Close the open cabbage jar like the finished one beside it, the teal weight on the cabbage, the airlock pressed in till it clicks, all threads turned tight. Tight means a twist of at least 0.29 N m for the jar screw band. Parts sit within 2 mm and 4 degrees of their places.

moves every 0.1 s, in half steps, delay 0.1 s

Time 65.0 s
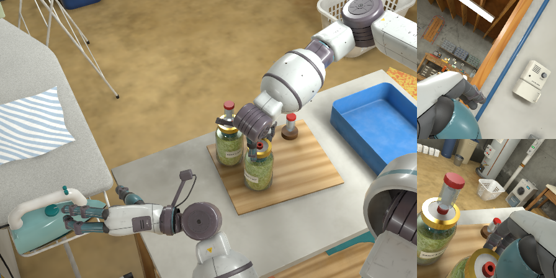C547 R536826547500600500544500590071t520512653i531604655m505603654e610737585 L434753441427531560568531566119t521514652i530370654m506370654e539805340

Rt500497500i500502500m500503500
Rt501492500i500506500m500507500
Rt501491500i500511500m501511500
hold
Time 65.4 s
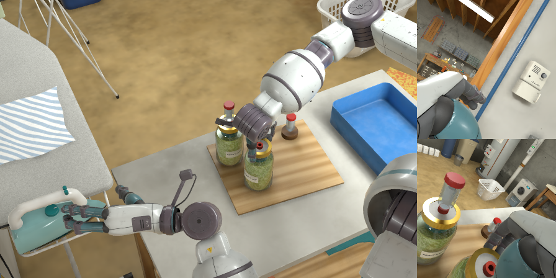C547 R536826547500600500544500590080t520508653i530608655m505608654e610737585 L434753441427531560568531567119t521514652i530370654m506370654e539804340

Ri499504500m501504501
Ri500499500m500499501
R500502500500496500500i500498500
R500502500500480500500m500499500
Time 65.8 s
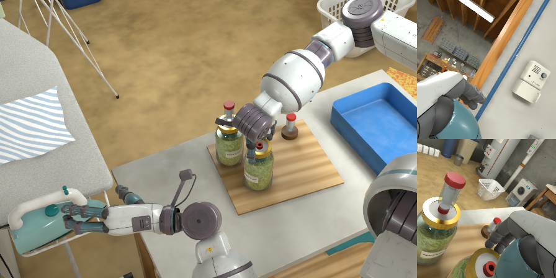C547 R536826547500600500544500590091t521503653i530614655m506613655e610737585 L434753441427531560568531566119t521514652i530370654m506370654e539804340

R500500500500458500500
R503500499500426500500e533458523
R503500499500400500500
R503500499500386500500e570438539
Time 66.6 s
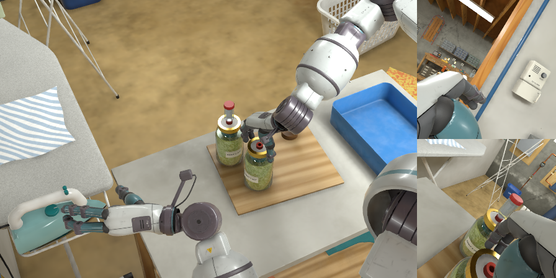C547 R536826547501600501434500576090t521502653i530613655m506613655e628722594 L434753441427531560568531566119t521514652i530370654m506370654e539805340

R506502501497384501500e582444518
R504498502497392501500
R504498502497400501500e505408491
R502500501496426500500
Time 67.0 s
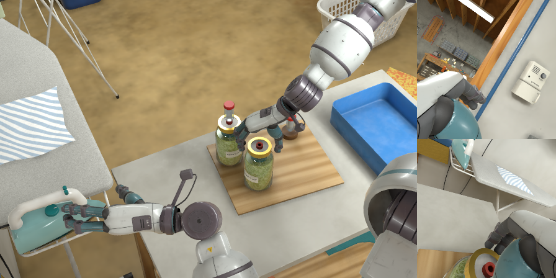C547 R537825546501600501400500508090t521502653i530613655m506613655e642710598 L434752441427531560568531566119t521514652i530370654m506370654e539804340

R498496504497456501500
R497498501498480499500
R501500503498486499500e482476490
R502500501498486499500
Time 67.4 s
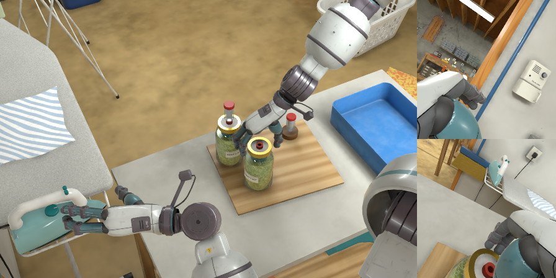C547 R537825546500600501402500478090t521502653i530613655m506613655e638697595 L434753441427531560568531567119t521514652i530370654m506370654e539805340

R502500501498486499500e482478490
R498500499500486500500
R499500502500486500500
R500500500501486498500e477476487
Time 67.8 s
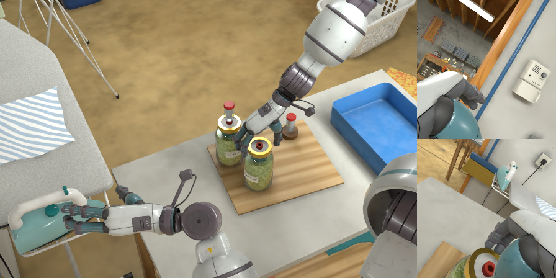C547 R537825546500600500405500469090t521502653i530613655m506613655e635692593 L434753441427531560568531566119t521514652i530370654m506370654e539805340

R502500501499486497500e484484491
R501502498498486499500e489494494
R499500502500486500500e496498498
R499500502500486500500e500504500
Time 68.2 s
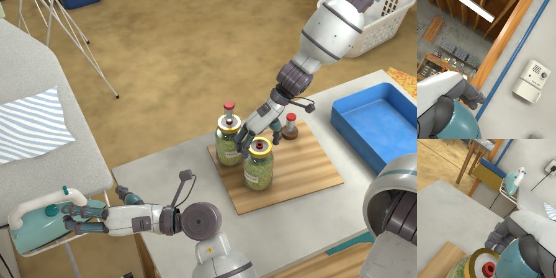C547 R537825546500600500409500459090t521502653i530613655m506613655e632689592 L434753441427531560568531567119t521514652i530370654m506370654e539805340

R501504498500486500500
R499502497500486500500
R499500497500486500500
R502502501500480500500e556586531
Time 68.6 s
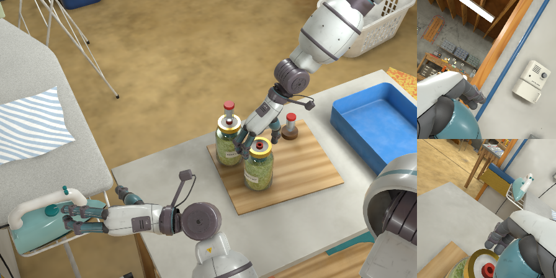C547 R537825546500600500413500451090t521502653i530613655m506613655e634693593 L434753441427531560568531566119t521514652i530370654m506370654e539804340

R502498501500468500500
R504500502498458499500
R501498503498452499500
R500500500500450500500
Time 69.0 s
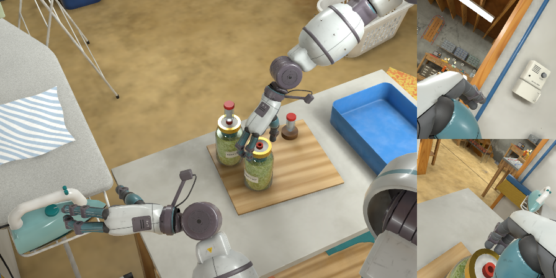C547 R537825547500600500424501435090t521502653i530613655m506613655e644711598 L434753441427531560568531566119t521514652i530370654m506370654e539805340

R499502497500438500500e483556498
R500500500500420500500
R499500502498404499500e430542482
R499500502499392497500
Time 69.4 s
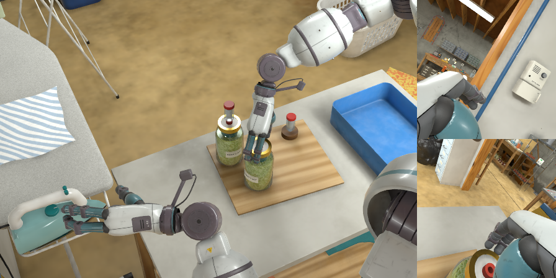C547 R538825547499600500466500406090t521502653i530613655m506613655e642723598 L434753441427531560568531567119t521514652i530370654m506370654e539805340

R495498502501386498500t500501500e389512466
R496502500504384497500
R496500500504382497500e385492455
R497498501504382497500
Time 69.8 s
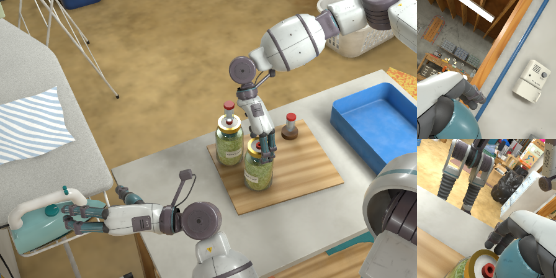C547 R537825547499600499542499409090t521503653i530613655m506613655e624728593 L434753441427532560568531567119t521514652i530370654m506370654e539805340

R496498503504384497500e404478451
R496502503505384498500
R496498503505392498500e425454458
R497500501505414498500
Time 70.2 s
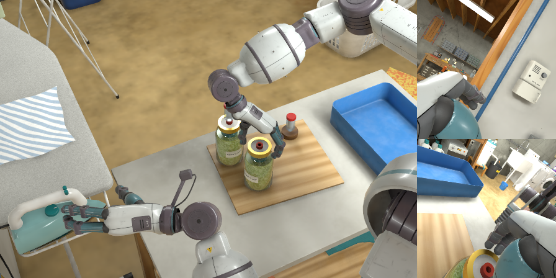C547 R537824547499600498594500467089t521503653i530613655m506613655e606726584 L434753441427531560568531567119t521514652i530370654m506370654e539805340

R496498503505442498500
R499500502504470500500
hold
hold
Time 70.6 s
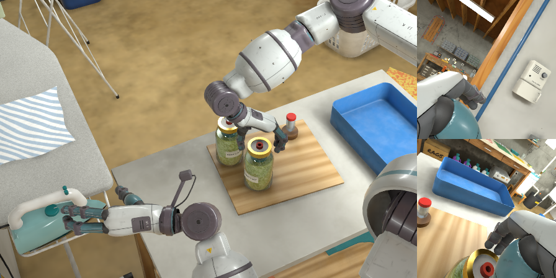C547 R536824547500600499600500502089t521503653i530613655m506613655e599721580 L434753441427531560568531567119t521514652i530370654m506370654e539805340

hold
R500498500e496492498
hold
hold
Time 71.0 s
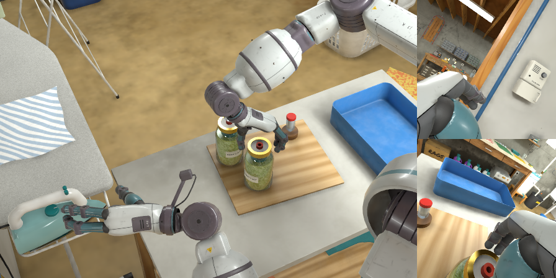C547 R537824548500600500600500502089t521503653i530613655m506613655e599720580 L434753441427531560568531566119t521514652i530370654m506370654e539805340

R502500501
hold
hold
hold
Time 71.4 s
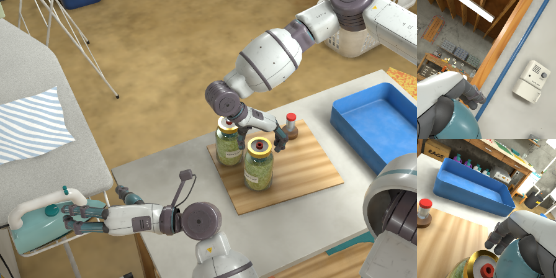C547 R537824548500600500600500502089t521503653i530613655m506613655e599719580 L434753441427531560568531566119t521514652i530370654m506370654e539805340

Rt500504500i500496500m500497500
Rt500506500i500495500m500495500
Ri500495500
Rt500505500i500495500m500495500
Rt500505500i500495500m500495500
Rt500505500i500495500m500495500
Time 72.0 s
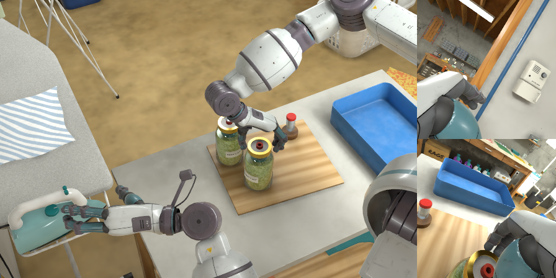C547 R537824548500600500600500502078t521509653i530607655m506608655e599719580 L434753441427531560568531566119t521514652i530370654m506370654e539805340

Rt500505500i500495500m500495500
Rt500499500i500495500m500495500
Rt500501500i500499500m500499500
Rt501520499i500488499m500494499
Rt503540494i499477497m500489498
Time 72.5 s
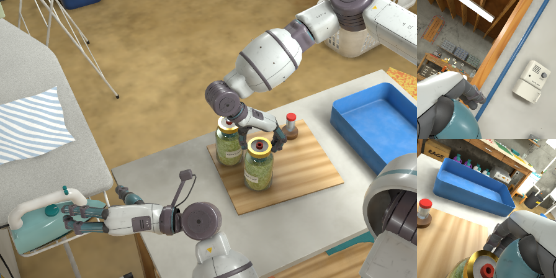C547 R537824548500600500600500502071t521511653i530602655m506602655e599719580 L434753441427531560568531566119t521514652i530370654m506370654e539805340

Rt504553486i499467493m500483496
R500502500500502500500
R502508501500506500500t504552485i499465492m501480495
R503512499500516500500
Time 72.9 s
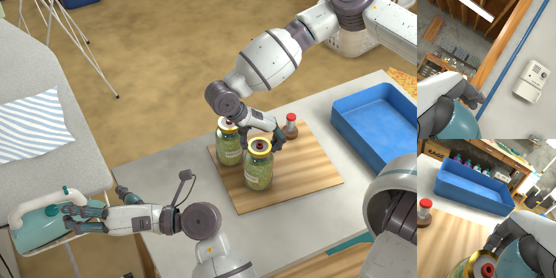C547 R536824548500600500600500501066t521515653i530602654m505602654e599719580 L434753441427531560568531566119t521514652i530370654m506370654e539805340

R503514499500528500500
R503516499500552500500m501481496e517522511
R503516499498584499500e536526522
R504516497498608499500e557530534
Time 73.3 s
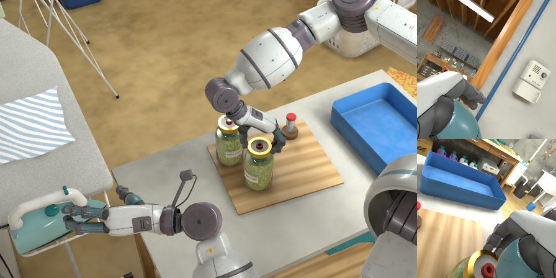C547 R537824548499600501598501482066t521515653i530601654m506601654e601721581 L434753441427531560568531566119t521514652i530370654m506370654e539805340

R504516497497618501500e577530543
R504516497497620501500e591524546
R504516497497620501500e602516547
R501516498497618501500e608510544
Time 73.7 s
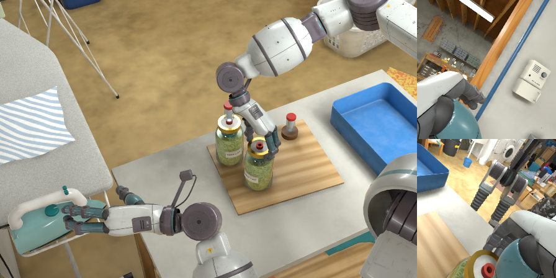C547 R537825547500600501558501419066t521514653i530601654m506601654e614725589 L434753441427531560568531566119t521514652i530370654m506370654e539805340

R501516498498618504500e612502541
R501516498498616504500e607490534
R501516498498610504500e591476525
R500516500498600504500e566460516
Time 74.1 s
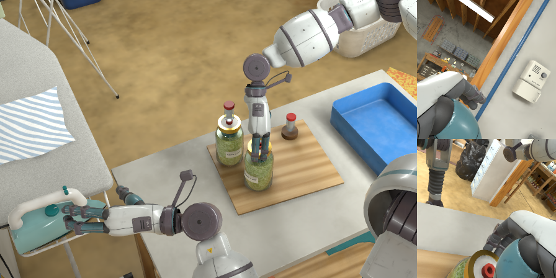C547 R537825547501600501482501402066t520514653i530600654m506601654e635723596 L434753441427531560568531566119t521514652i530370654m506370654e539805340

R498516499499578502500e539456508
R497516501499558502500e513452501
R499516502499548502500e491442495
R499516502499546502500
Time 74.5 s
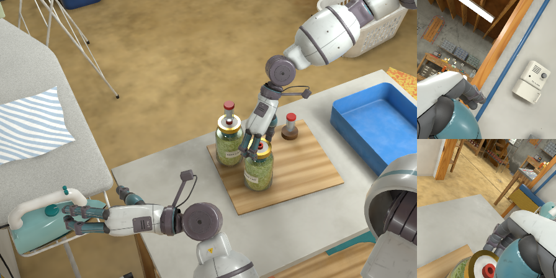C547 R537825546500600500432501427066t520514653i530600654m506601654e643714598 L434753441427531560568531566119t521514652i530370654m506370654e539805340

R498516504500544500500
R497516505502536501500e429398463
R499516502500526500500e444430469
R504516497498520499500e496502498
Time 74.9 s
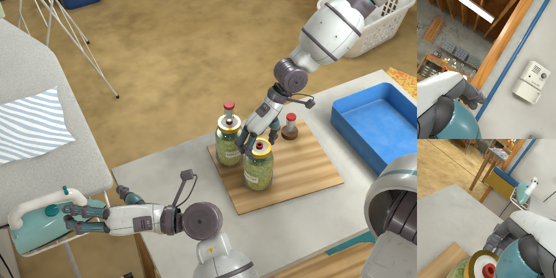C547 R537825546500600500414500450066t521514653i530600654m506601654e635695594 L434753441427531560568531567119t521514652i530370654m506370654e539805340

R502516501498520499500e539556524
R502516505500522500500e558582532
R500516504500522500500e553582527
R500516504500520500500
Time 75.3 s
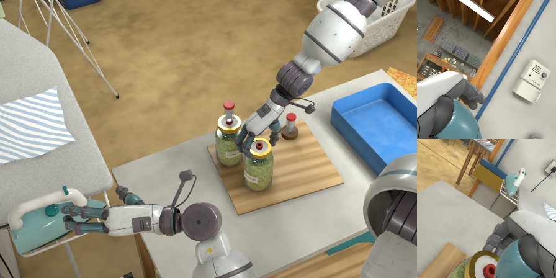C547 R537825545500600500408500460066t518514653i530599654m505601654e638698596 L434753441427531560568531566119t521514652i530370654m506370654e539805340

R500516504500520500500
R500518504500520500500
R500518504500522500500
R500518504500522500500
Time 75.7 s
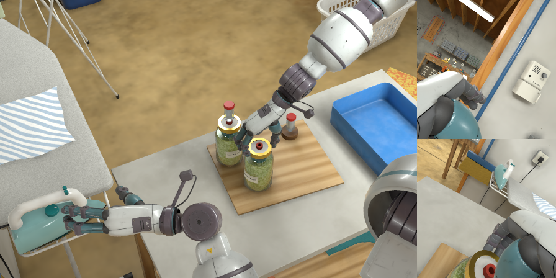C547 R537825546500600500403500475066t519514653i530600654m505601654e646709599 L434753441427531560568531566119t521514652i530370654m506370654e539805340

R501520503500534500500
R499522502500558500500e521586503
R498522504500582500500e507594499
R498524504500600500500e477592492
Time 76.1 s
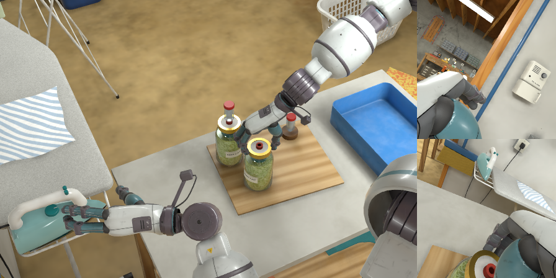C547 R536825546500600500400500499066t519514653i530600654m505601654e651720600 L434753441427531560568531566119t521514652i530370654m506370654e539804340

R498526504500610500500e445586483
R498528504500618500500e420578476
R498528504500618500500e402574466
R500528504501610498500e397556464
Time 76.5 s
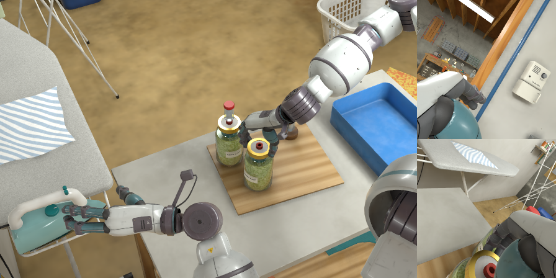C547 R536826546500600499424500565066t519514653i530600654m505601654e643735597 L434753441427531560568531567119t521514652i530370654m506370654e539804340

R501528503501596498500e406546464
R501526503502580496500e425544466
R502526501500566496500e444546469
R504526502500552496500e462540474
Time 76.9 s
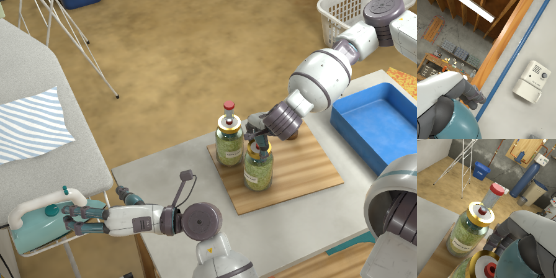C547 R535826547498600500482500598066t517514653i530599654m505601654e626743591 L434753441427531560568531567119t521514652i530370654m506370654e539805340

R504526502499540497500e474534481
R506524501499526497500
hold
hold
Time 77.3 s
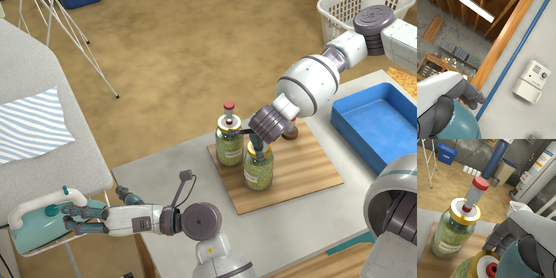C547 R535826547499600501507499600065t511515652i532599654m506602654e620748588 L434753441427531560568531567119t521514652i530370654m506370654e539805340

hold
hold
R505524498498512499500e494508494
R505526498498518499500e488506493
Re489506494
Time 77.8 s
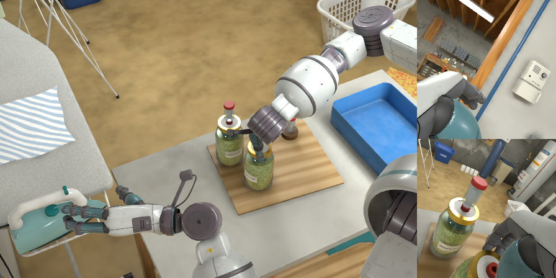C547 R535826548500600501511499599065t511515652i532599654m506603654e619748587 L434753441427531560568531566119t521514652i530370654m506370654e539805340

R504526497496508498500
hold
hold
hold
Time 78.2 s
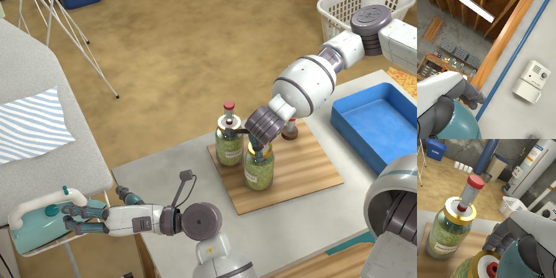C547 R535827548500600501515499599065t510515652i532599654m506603654e618747587 L434753441427531560568531566119t521514652i530370654m506370654e539805340

R504516497497502501500t507527497i498483498m500490499
R504510497497498501500t499500500i500499500m500499500
R503506499t500499500i500501500m500501500
R503502499
R503500499498502499500t500500499
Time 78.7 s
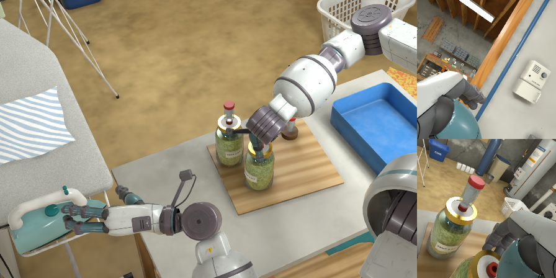C547 R535826547500600501514499599069t510513652i532601654m506604654e618747587 L434753441427531560568531566119t521514652i530370654m506370654e539805340

R503498499i499500500m500501500
R501488498t501496500i500504500m500504500e494472503
R501476498t506491501i499508500m500509500e488452505
R500466500t509490501i498513500m500511500e490448506
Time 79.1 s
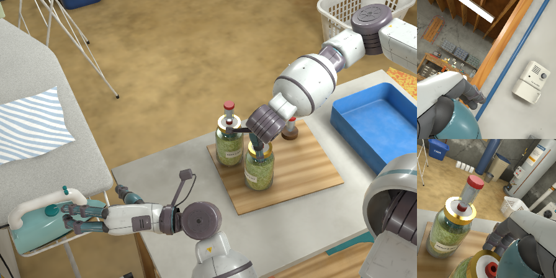C547 R536826547500600500514500599072t510512651i532603654m506606654e618745588 L434752441427531560568531567119t521514652i530370654m506370654e539805340

R501472498t508492501m500510500e493456505
R500484500t505497501i499505501e495472502
R500494500t503499501i500499501m500501501
Rm500498500
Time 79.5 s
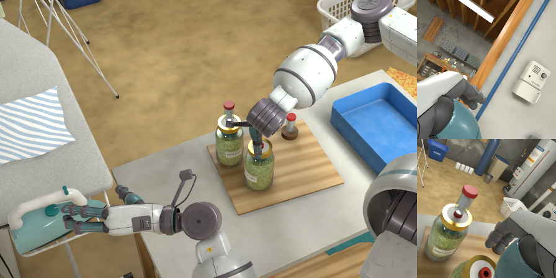C547 R536819547500600500514500599094t519502653i530615654m506618654e616736588 L434753441427531560568531567119t521514652i530370654m506370654e539805340

Ri500498500
Rm500497500
Rm500497500
hold
R500504500
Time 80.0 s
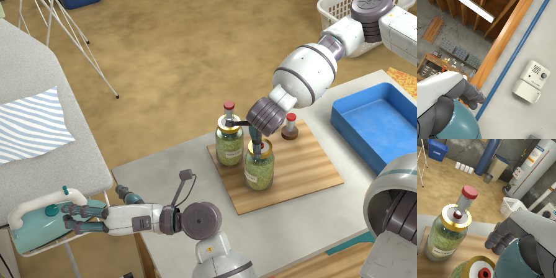C547 R536819547500600500514500599091t521502653i530613655m506614654e616736588 L434753441427531560568531567119t521514652i530370654m506370654e539804340

hold
R500504500
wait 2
R506496506500492500500t500503500i500497500m500496500
R512490516500484500500t500506500i500493500m500493500
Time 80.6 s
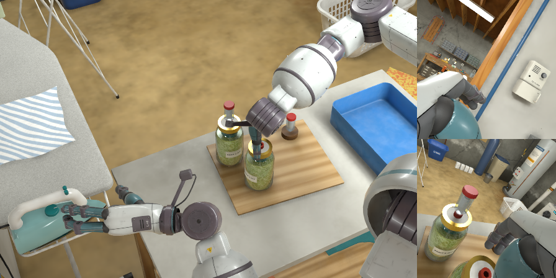C547 R536820547500600500514500599091t521502653i530613655m506614654e616736588 L434753441427531560568531566119t521514652i530370654m506370654e539804340

R522486535500468500500t500509500i500490500m500490500
R532490550500452500500t500511500i500489500m500489500e586458538
R540494561500428500500t500511500i500490500m500489500e621450546
R542496564498412499500t500509500i500495500m500495500e649450544
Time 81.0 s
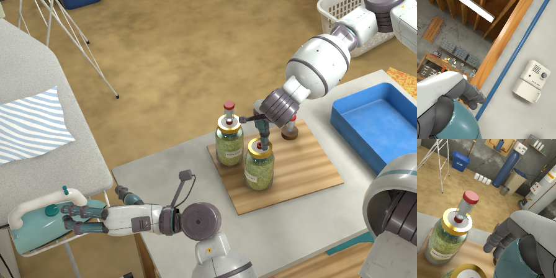C547 R540817554500600501488499599069t521512653i530601655m506602654e626731593 L434753441427531560568531566119t521514652i530370654m506370654e539804340

R546498569498402499500t500503500i500496500m500496500e676456538
R548496574500400500500t500502500e686460523
R551502576500404500500i500497500e677468511
R550500575502412501500t501511499i499492499m500496499e654468498
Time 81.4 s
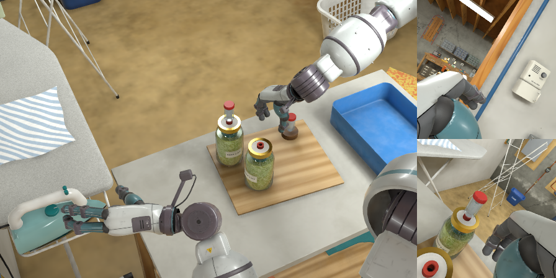C547 R549817568501600501429500571058t521518653i530596655m506597654e657722600 L434753441427531561568531566119t521514652i530370654m506370654e539805340

R545506568502422501500t500502500i499500500m499500500e620472493
R535504556502430501500i500502500e584470492
R530508549501436498500e552466492
R525510541501442498500m500501500e528462495
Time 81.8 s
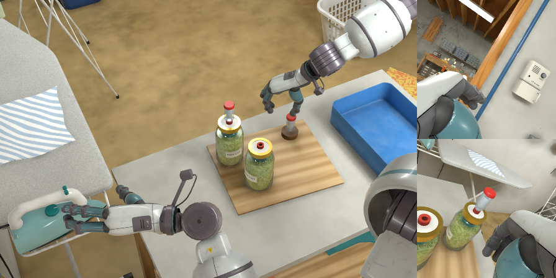C547 R557818580501600504403500525054t521521653i530595655m505596654e681715600 L434753441427531560568531566119t521514652i530370654m506370654e539804340

R517506535502452501500t500499500e509458496
R516512525502462501500e492462498
R513510521503466499500e485462498
R512508520501466498500e487476499
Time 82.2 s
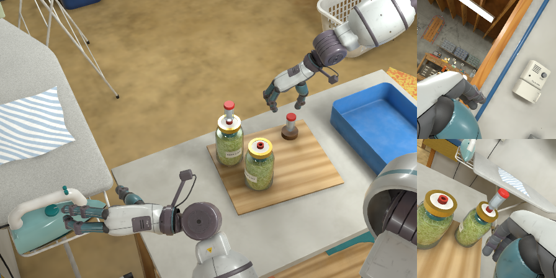C547 R561819586498600505400499493056t521520653i530596655m505597654e684708599 L434753441427531560568531566119t521514652i530370654m506370654e539805340

R512512520501466498500e497504501
R512516520505462503500e522542501
R516522520511456509500e542572498
R522530519516450513500e549588495
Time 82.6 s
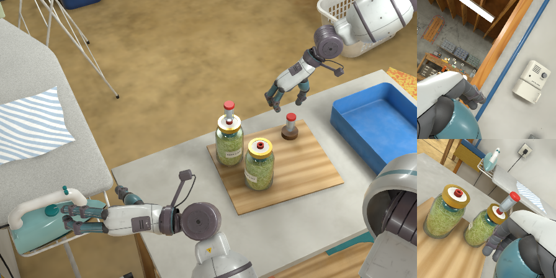C547 R563822590496600508405499468056t521520653i530596655m505597654e685708599 L434753441427531560568531566119t521514652i530370654m506370654e539805340

R522532519517446514500e542580494
R518538517520444518500e532566492
R515548515522442522500e522560494
R512550511525442525500e518556492
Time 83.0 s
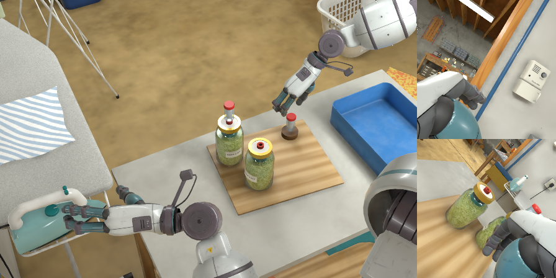C547 R566828594483597515420496440056t521520653i530596655m505597654e693724598 L434753441427532560568531566119t521514652i530370654m506370654e539805340

R513558509526442523500e508556493
R511554506524444522500e504550493
R507546504518456517500e496540495
R502530501512472511500e495526497
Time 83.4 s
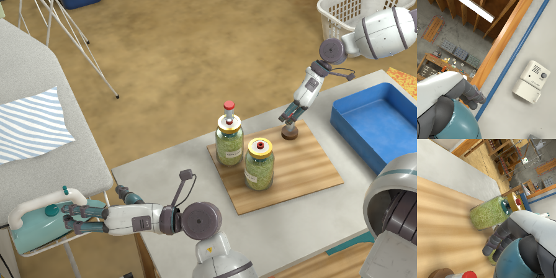C547 R568839596458589519454498411056t521520653i530596655m505597654e695734596 L434753441427531560568531566119t521514652i530370654m506370654e539805340

R499512502506486506500e496510498
hold
hold
hold
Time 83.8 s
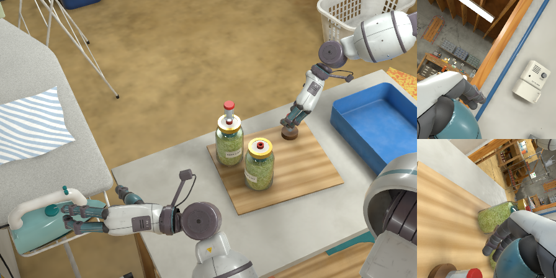C547 R568841596453586519463500407056t521520653i530596655m505597654e695738596 L434753441427531560568531566119t521514652i530370654m506370654e539804340

hold
hold
hold
R500498500
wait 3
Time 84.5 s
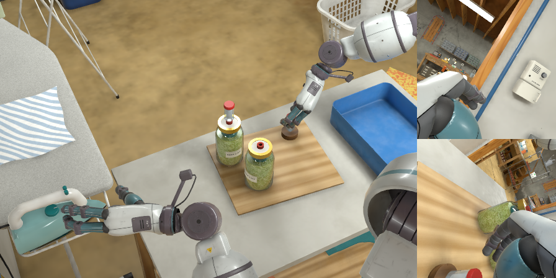C547 R568841596454587519462500407056t521520653i530596655m505597654e695738596 L434753441427531560568531566119t521514652i530370654m506370654e539804340

R503510506
R508520514
R512536516
R510544515
